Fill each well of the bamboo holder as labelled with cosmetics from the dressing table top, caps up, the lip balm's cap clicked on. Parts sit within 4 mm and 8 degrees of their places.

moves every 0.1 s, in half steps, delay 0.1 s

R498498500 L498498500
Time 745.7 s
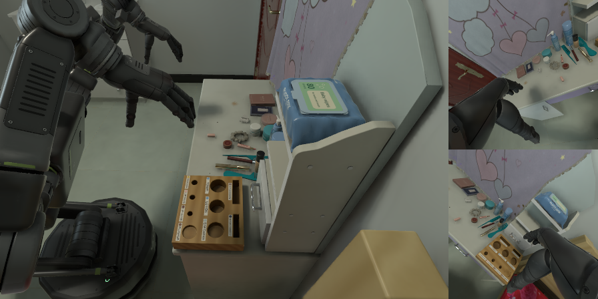C545 R469577348500600500598500519096t515488623i521606624m504606625r487607622l472604602e432574280 L447597460500600500402500481096t515512623i521394624m504394625r487393622l472396602e384589511

R498500500
L498500500
Re497494494 Le494492501
Re493486491 L498500498e490486503
R498498500e491482489 L498498498e486480502
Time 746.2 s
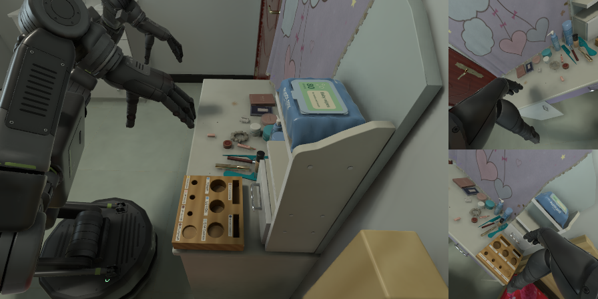C545 R469578348500600500598500519096t515488623i521606624m504606625r487607622l472604602e432574280 L447597460500600500402500481096t515512623i521394624m504394625r487393622l472396602e384589511

R500504498e493484489 Le485480504
Re490480487 Le483478504
Re488474486 L500500500e481472504
Re486472486 Le479470504
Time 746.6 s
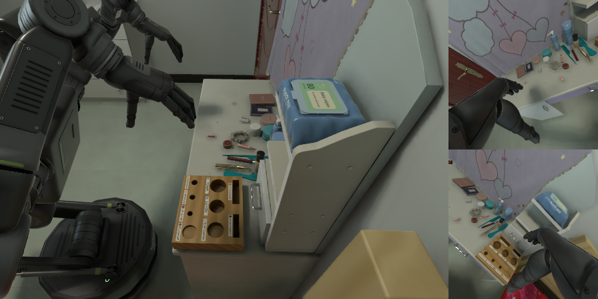C545 R470578348500600500598500519096t515488623i521606624m504606625r487607622l472604602e430570278 L447597460500600500402500481096t515512623i521394624m504394625r487393622l472396602e380584512

Re486470486 Le477466503
Re486470486 Le480466502
Re486468486 Le480464502
Re485466488 Le480464502
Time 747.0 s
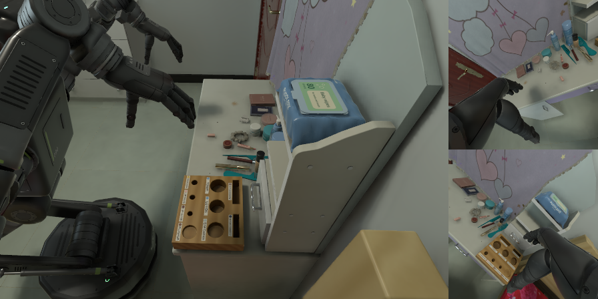C545 R469578348500600500598500519096t515488623i521606624m504606625r487607622l472604602e427564275 L447597460500600500402500481096t515512623i521394624m504394625r487393622l472396602e376577512

Re485466488 Le482464500
Re485466488 L498498500e482462500
Re485466490 Le482462500
R496498500e487468490 Le486464500
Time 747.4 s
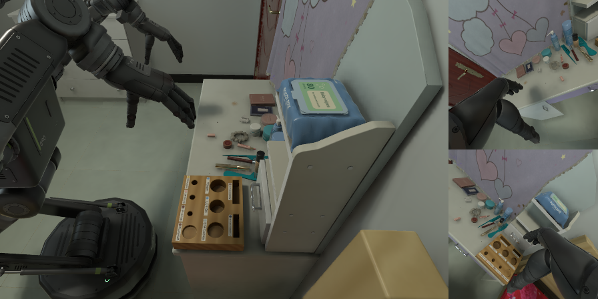C545 R470578348500600500598500519096t515488623i521606624m504606625r487607622l472604602e424557272 L447597460500600500402500481096t515512623i521394624m504394625r487393622l472396602e372570512

Re487468492 Le486464498
Re489470493 L498496498e488468499
Re491472495 Le490470499
R498496500e493472495 Le492472499
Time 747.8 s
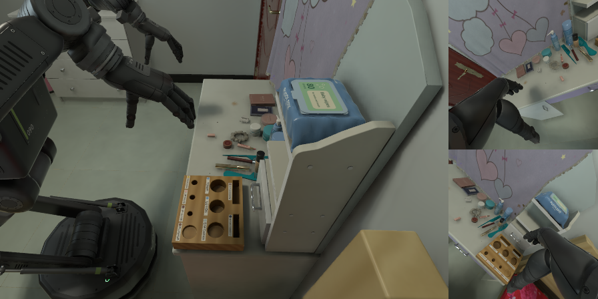C545 R469578348500600500598500519096t515488623i521606624m504606625r487607622l472604602e421549271 L447597460500600500402500481096t515512623i521394624m504394625r487393622l472396602e369561512

Re493472495 L498496500e492470499
Re493478495 Le492476499
R498498498e494486497 Le496482501
R498496498e496490498 L498496500
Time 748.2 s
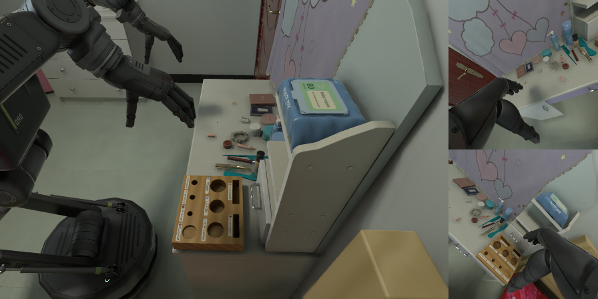C545 R469577349500600500598500519096t515488623i521606624m504606625r487607622l472604602e420545270 L447597460500600500402500481096t515512623i521394624m504394625r487393622l472396602e368557512

hold
hold
hold
L498496500
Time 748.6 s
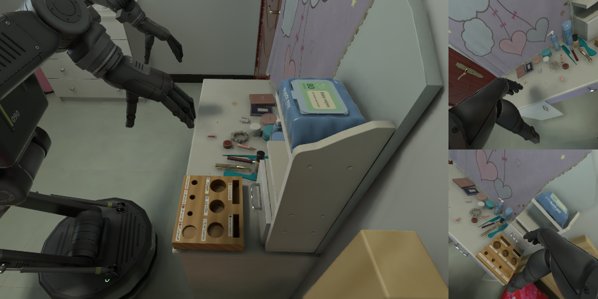C545 R469578348500600500598500519096t515488623i521606624m504606625r487607622l472604602e420544270 L447597460500600500402500481096t515512623i521394624m504394625r487393622l472396602e368556512

hold
hold
B501501497
B507507487
B517515471
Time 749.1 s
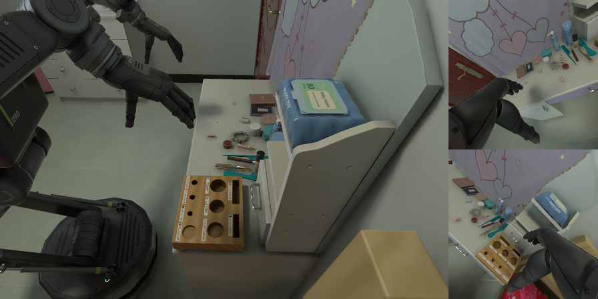C545 R469577347500600500598500517096t515488623i521606624m504606625r487607622l472604602e419544270 L448597459500600500402500483096t515512623i521394624m504394625r487393622l472396602e370556513

B528524454
B536530441
B542535432
B544536428
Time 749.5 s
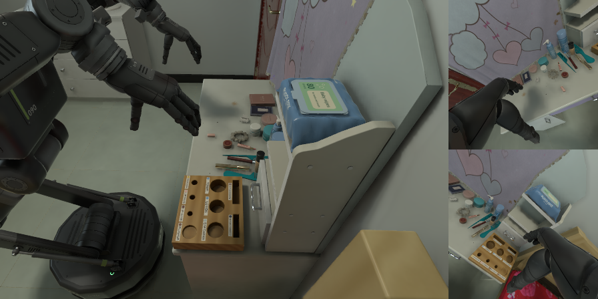C545 R474577343500600500600500504096t515488623i521606624m504606625r487607622l472604602e415544272 L468597457500600500400500495096t515512623i521394624m504394625r487393622l472396602e391556519

B543535430
B538531436
B531526448
R493498495 B522518463
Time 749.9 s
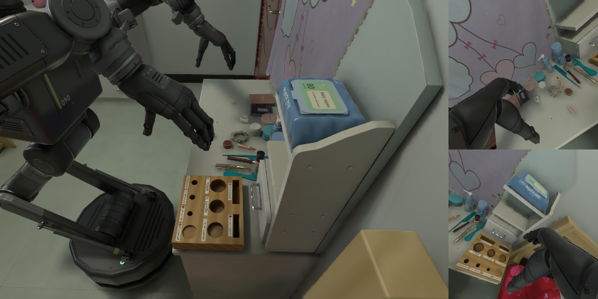C545 R481577336499600500599501484096t515488623i521606624m504606625r487607622l472604602e406544278 L498597448499600500401499516096t515512623i521394624m504394625r487393622l472396602e441556524

B511509481
hold
hold
hold
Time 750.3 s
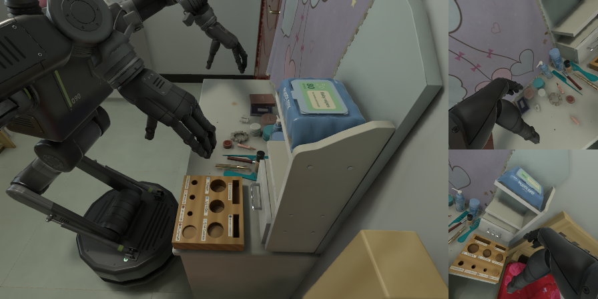C545 R481577333500600500598500480096t515488623i521606624m504606625r487607622l472604602e405544279 L502597445500600500402500520096t515512623i521394624m504394625r487393622l472396602e448556523

hold
hold
hold
hold
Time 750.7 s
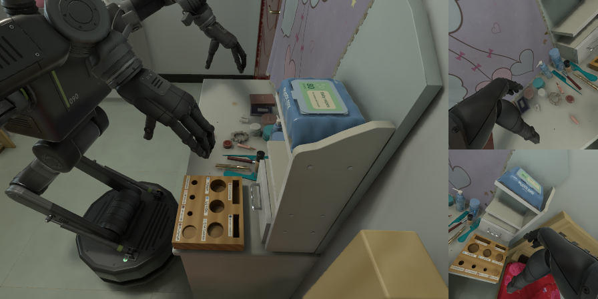C545 R481577334500600500598500480096t515488623i521606624m504606625r487607622l472604602e405544279 L502597445500600500402500520096t515512623i521394624m504394625r487393622l472396602e448556523

hold
hold
E504512
E511538
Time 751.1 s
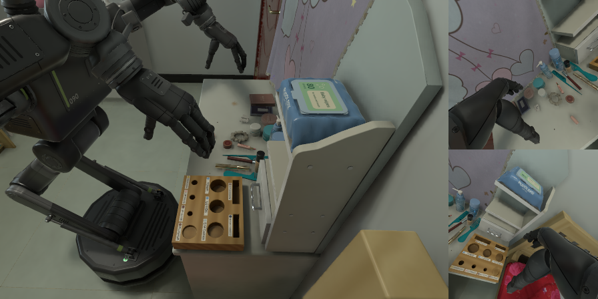C545 R481577334500600500598500480096t515488623i521606624m504606625r487607622l472604602e405544279 L502597445500600500402500520096t515512623i521394624m504394625r487393622l472396602e448556523

E522573
E530602
E535617
E534612
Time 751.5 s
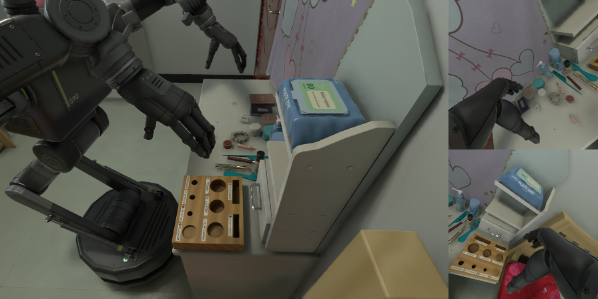C545 R481577334500600500598500480096t515488623i521606624m504606625r487607622l472604602e405544279 L502597445500600500402500520096t515512623i521394624m504394625r487393622l472396602e448556523

E526587
hold
hold
hold
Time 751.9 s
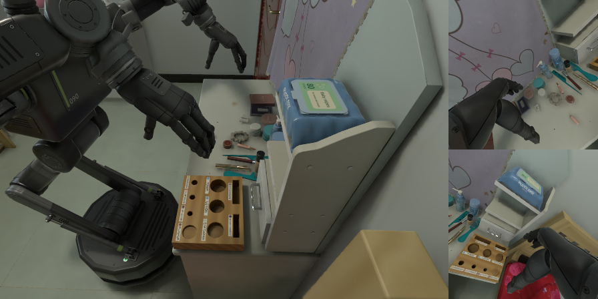C545 R481577334500600500598500480096t515488623i521606624m504606625r487607622l472604602e405544279 L502597445500600500402500520096t515512623i521394624m504394625r487393622l472396602e448556523

hold
hold
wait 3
Li499500500m500513500r500505501
Li497500500m500539491r500528499l501515506
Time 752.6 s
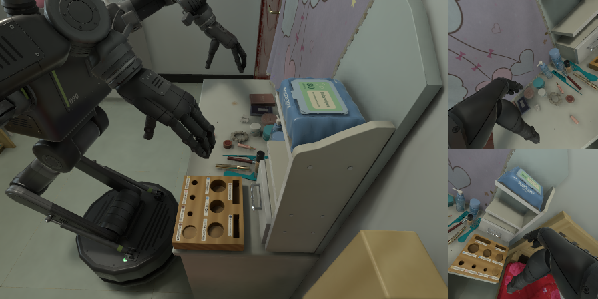C545 R481577334500600500598500480096t515488623i521606624m504606625r487607622l472604602e405544279 L502597445500600500402500520096t515512623i521394624m504394625r487393622l472396602e448556523

Li495500500m501556468r501560478l505546502
Li495500500m502546454r502558452l507563477
Lm502522460r504534448l506547454
Ll503518458
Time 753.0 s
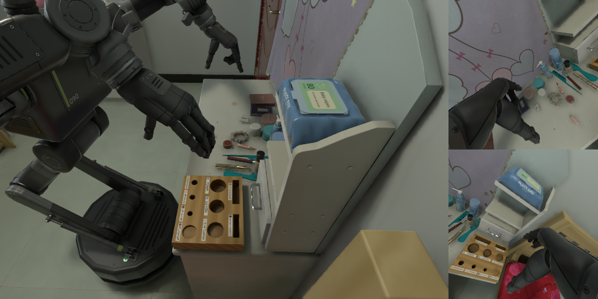C545 R481577334500600500598500480096t515488623i521606624m504606625r487607622l472604602e405544279 L502597445500600500402500520072t515512623i516395624m505454587r490458587l477454593e448556523

Ll500500480
Lr500499497l501500496
Ll501500498
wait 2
Ll500500499
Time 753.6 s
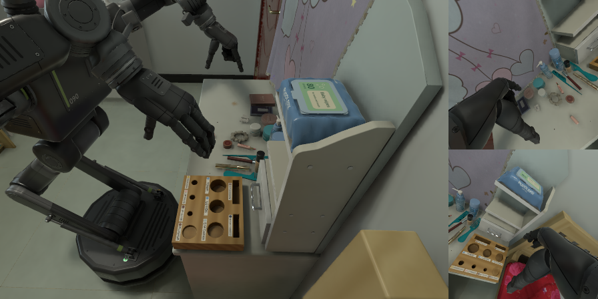C545 R481577334500600500598500480096t515488623i521606624m504606625r487607622l472604602e405544279 L502597445500600500402500520072t515512623i515395624m506456575r490459566l479461561e448556523

hold
R498504496502500502500 L500504496500502500500t500496501i500510502
R495516484510502503500 L501520488500510500500t500490502i500516502
R490532469518504507500 L502540476500520500500t500489501i500516501
R485550451529504512500 L503562462500532500500t500487500i500511500
R482564441535504516500 L503578452500540500500t500490500i500510500
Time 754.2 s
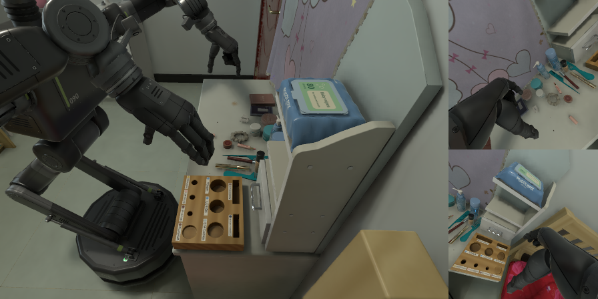C545 R480581331497600506598504479096t515488623i521606624m504606625r487607622l472604602e403547277 L503601443500600500403500526056t515503625i515410626m506456575r490459566l479461560e449557523

R481574433541506517500 L502588446500544500500t500489500i500505500
R481576433543506517500 L502592446500546498500t500495500i500504500e529526480
R481580433543508519500 L500596446498548498500t500497500e530528476
R482580435541506517500 L501596450498548498500t500497500e534530468
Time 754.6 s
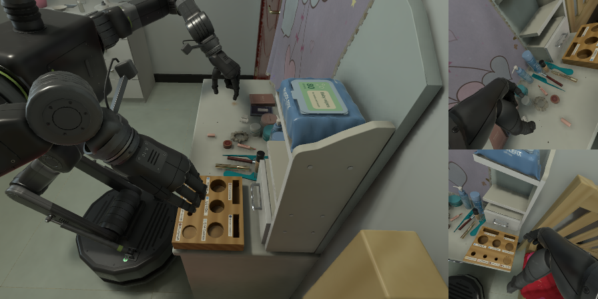C545 R476595319486593533595521479096t515488623i521606624m504606625r487607622l472604602e391560271 L504618432499600501415499553039t515491625i515418626m506456575r490459566l479461560e455563519

R482582435543506517500 L501598450498548500500t500497500
R484582435541508517500 L501596452498546500500t500499500i500502500
R486578439539508517500 L501590456498542500500t500492499i501510499m500500498r500500498l500499498
R487566449533506514500 L502580466500534498500t500500499i500501500m500501500r500501500l500500499
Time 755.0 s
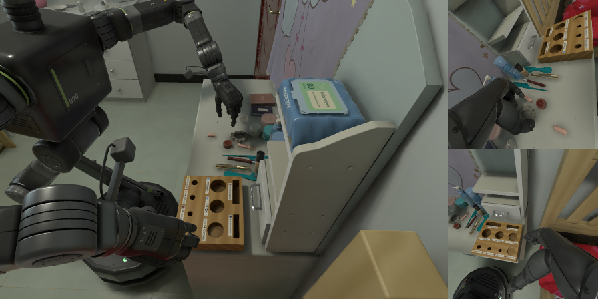C545 R473611307477577559591539484096t515488623i521606624m504606625r487607622l472604602e384568269 L504638422499600500437499578036t515489625i515419626m506456575r490459566l479461560e462569512

R489550463525504510500 L501560478500522498500t500499500i500497500
R492530476516502507500 L499538490498512498500t500502500m500500501r500500501
R495512490 L500516498
L498504502
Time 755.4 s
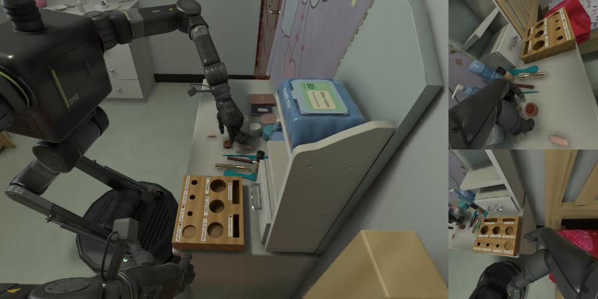C545 R471621299474563573587549490096t515488623i521606624m504606625r487607622l472604602e384572269 L504651416500600501451500587033t515487624i515420625m506457574r490460566l478461559e466575506

L498498502500500500500
hold
hold
hold
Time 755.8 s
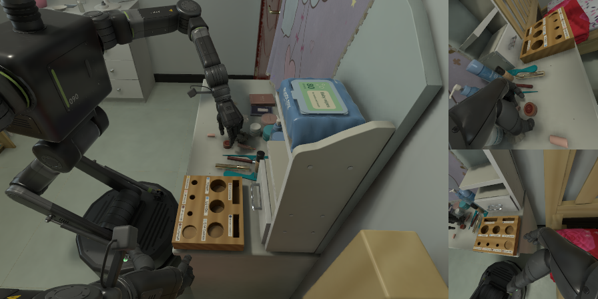C545 R471622299473562574587549490096t515488623i521606624m504606625r487607622l472604602e384572269 L504652417500600500452500588034t515487624i515419625m506456574r490460566l478461559e466575506

hold
R496496504 L498496502
R496494504 L498494504
hold
hold
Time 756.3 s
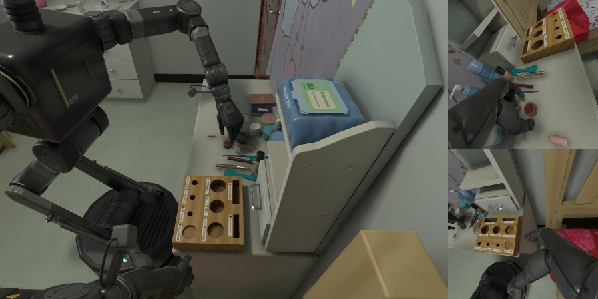C545 R470622299473562574587549490096t515488623i521606624m504606625r487607622l472604602e384572269 L504651417500600500452500588034t515487624i515419625m506456574r490460566l478461559e466575506

hold
L500508500e505498492
L502518500
L502522500
L500520500t500496500i500503500
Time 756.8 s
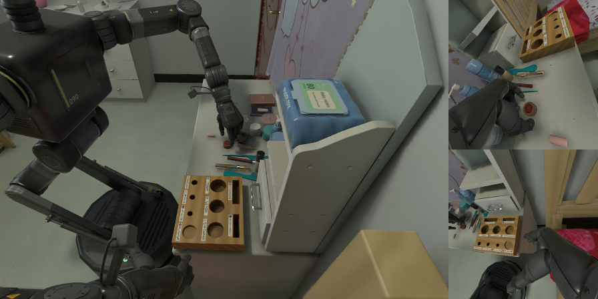C545 R470622299473562574587549490096t515488623i521606624m504606625r487607622l472604602e384572269 L505653417500600500452500588034t515487624i515419625m506456574r490460566l478461559e467575505

L500516500t500494500i500505500
L498514502
Lt500496500i500505500
L498502502t500497500i500505500
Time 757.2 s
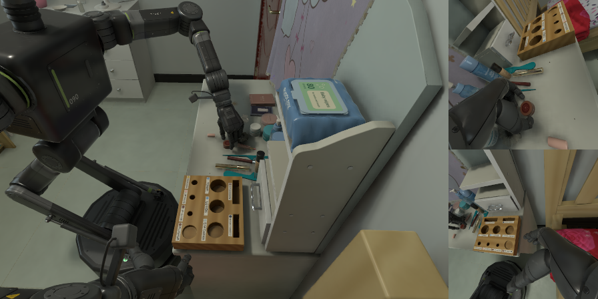C545 R470622299473562574587549490096t515488623i521606624m504606625r487607622l472604602e384572269 L505657416500600500452500588027t515482624i515424625m506456574r490460566l478461559e467577504

Lt500497500i500505500
Lt500497500i500505500
L500498502t500497500i500505500
Lt500497500i500505500
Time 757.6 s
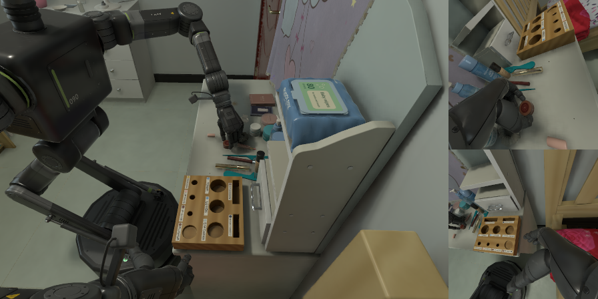C545 R470622299473562574587549490096t515488623i521606624m504606625r487607622l472604602e384572269 L505657416500600500452500588021t515479624i515429625m506456574r490460566l478461559e467578504

Lt500499500i500502499
Lt500494499i501506498m500500497r500500498l501499499
Lt500493499i501506498r500500497l501499497
L498492498i500507499m500500497
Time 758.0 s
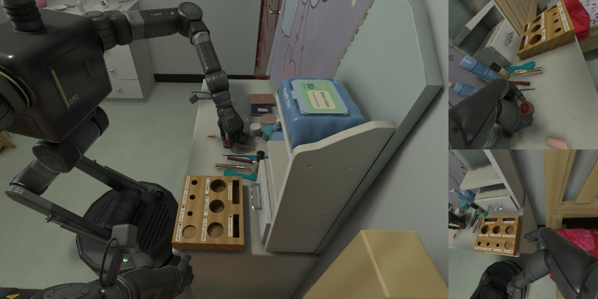C545 R470622299473562574587549490096t515488623i521606624m504606625r487607622l472604602e384572269 L505657416500600500452500588019t515478624i516431625m506456573r490460565l479461559e467578504

L498478494t500493499i500506499m500500497r500500497l500500497
L492466474m500500497r500500497
L487460451m500500497l500500498
L479464429500502500500m500500497r500500497l501499498
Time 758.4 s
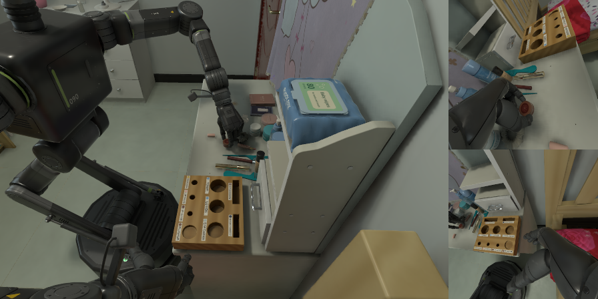C545 R470621299473562574587549490096t515488623i521606624m504606625r487607622l472604602e384572269 L504653413500600500452500588019t515478624i515431625m507456569r490460561l479460555e468576504

L479464419e530486444
L474464416m500500497r500499498l500499498e530486438
L470462416e528486436
L464466418e526492434
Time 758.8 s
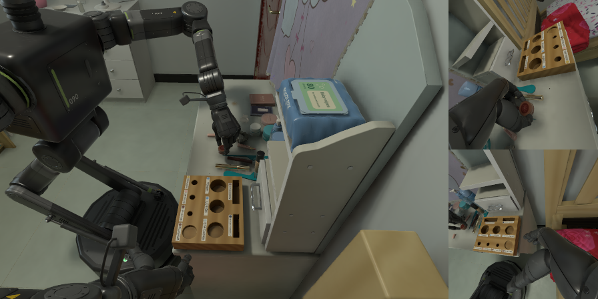C545 R470622299473562574587549490096t515488623i521606624m504606625r487607622l472604602e384572269 L499645394500600500452500588019t515478624i515431625m507456565r490459559l479459553e475574490

L462470418m500499499r500499499e523494430
L462474416e521496424
L462476414e517496423
L462482412e514500415
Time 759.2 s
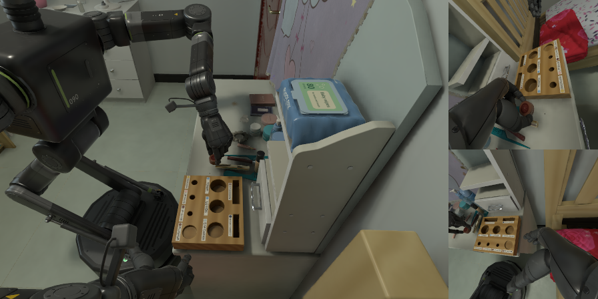C545 R470622299473562574587549490096t515488623i521606624m504606625r487607622l472604602e384572269 L492640377500600500453500588019t515478624i515431625m507455564r490458558l478459552e479573476

L464488412e510502413
L466494414e506506411
L468496412e502506410
L472500410e496508406
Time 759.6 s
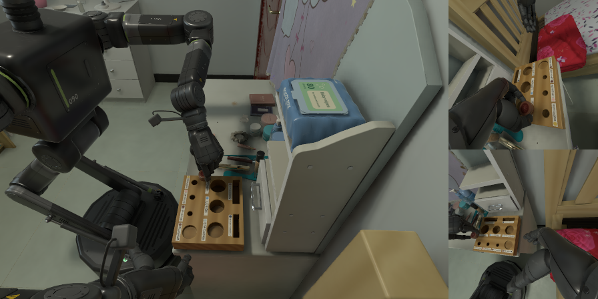C545 R470622299473562574587549490096t515488623i521606624m504606625r487607622l472604602e384572269 L486639361500600500452500588019t515478624i515431625m507455564r490458558l478459552e480573463

L474504410e492512406
Re502494502 L478504409e486514407
L480508411
L482506411e472538414
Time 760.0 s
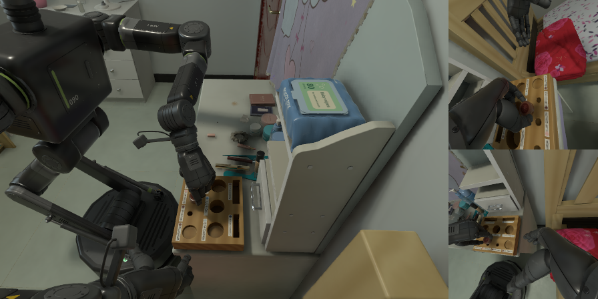C545 R470622299473562574586549490096t515488623i521606624m504606625r487607622l472604602e384572269 L482640343500600501453499588019t515478624i515431625m507455564r490458558l478459552e479575444

L482510413e466558418
L487512431e468562434
L493516454e473556454
L496512476e482540475
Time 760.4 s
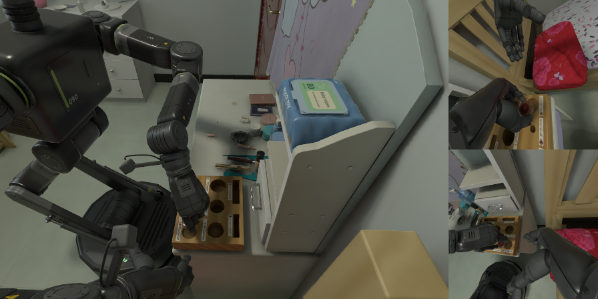C545 R470622299473562574587549490096t515488623i521606624m504606625r487607622l472604602e384571269 L479643326499600501453499588019t515478624i515431625m507455564r490458558l478459552e473584428

hold
hold
hold
hold
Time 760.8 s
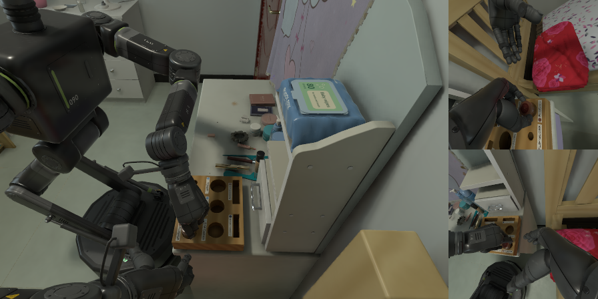C545 R470621299473562574587549490096t515488623i521606624m504606625r487607622l472604602e384571269 L479644324500600500453500588019t515478624i515431625m507455564r490458558l478459552e471589425

R498498502 L500498502
hold
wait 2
L498500502
L498504502
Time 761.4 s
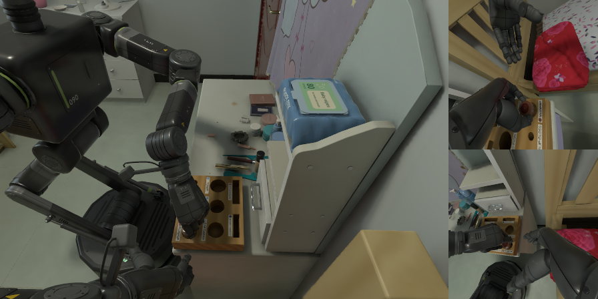C545 R470622299473562574587549490096t515488623i521606624m504606625r487607622l472604602e384571269 L479644324500600500453500588019t515478624i515431625m507455564r490458558l478459552e471589425

L498506500502500498500
L498506500
L498506500502500498500
L500508502
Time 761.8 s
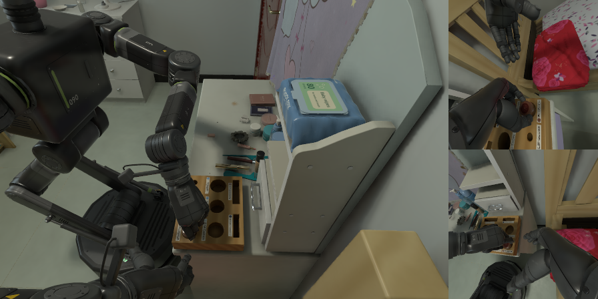C545 R470622299473562574587549490096t515488623i521606624m504606625r487607622l472604602e384571269 L479646324501600501453499588019t515478624i515431625m507455564r490458558l478459552e471590424

L500508502
L498508502
L498506502
hold
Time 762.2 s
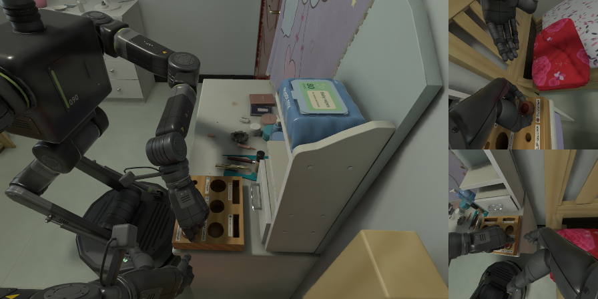C545 R470622299473562574587549490096t515488623i521606624m504606625r487607622l472604602e384571269 L479648324501600501452499588019t515478624i515431625m507455564r490458558l478459552e470591424

hold
hold
Lt500496499i500503499
Lt500501500i500501500
Li500499500
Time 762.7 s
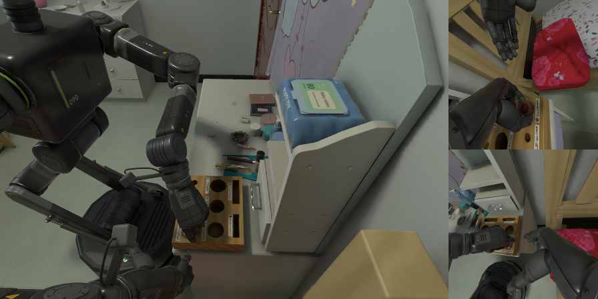C545 R470622299473562574587549490096t515488623i521606624m504606625r487607622l472604602e384571269 L479648324501600501452499588020t515478624i515431625m507455564r490458558l478459552e470591424

Lt500502500i500498500
Lt500502500i500498500
Lt500503500i500497500
Lt500506500i500492500m500501504r500500502l500501502
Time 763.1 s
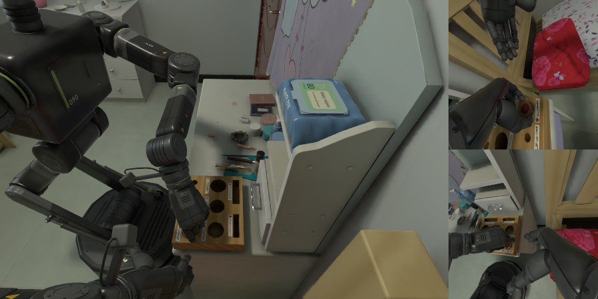C545 R470622299473562574587549490096t515488623i521606624m504606625r487607622l472604602e384571269 L479648324501600501452499588023t515480624i515429625m507455564r490458558l478459552e470591424

Lm500501507l500501504
Lm500501507r500501506l500501503
Lm500500505
Lm500500503r500501505l500500502
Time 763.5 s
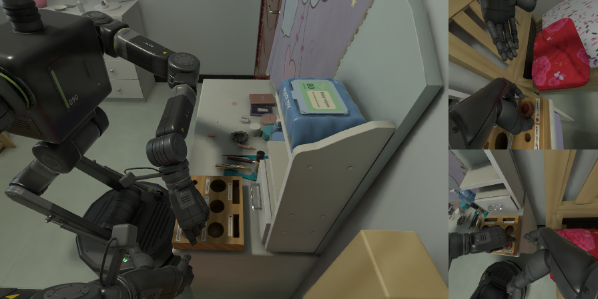C545 R470622299473562574587549490096t515488623i521606624m504606625r487607622l472604602e384571269 L479648324501600501452499588032t515485624i515421625m507456571r490459562l478460556e470591424

hold
Lm500500501
L498496502l500500502
L498488504
L501474508l501501502
